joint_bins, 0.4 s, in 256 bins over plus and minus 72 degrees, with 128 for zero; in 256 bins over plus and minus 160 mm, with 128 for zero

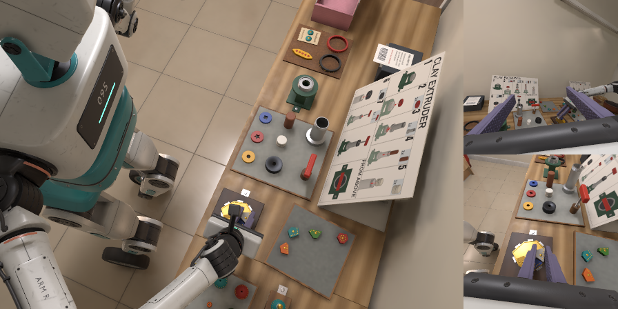R joints 92 50 -115 104 -70 33 -39, 473 -96 45, 14 60 -79, 97 -22 0, 21. L joints -15 31 91 143 -52 86 6, 266 321 391, 81 -58 -7, -53 -78 33, 128. Torso joints 344. Base. Camera 481 -360 1011, -7 40 -91, 98 19 1

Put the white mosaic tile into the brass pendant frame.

127 128 128 128 127 127 128 29 128 128 128 128 128 128 128 255 128 128 128 128
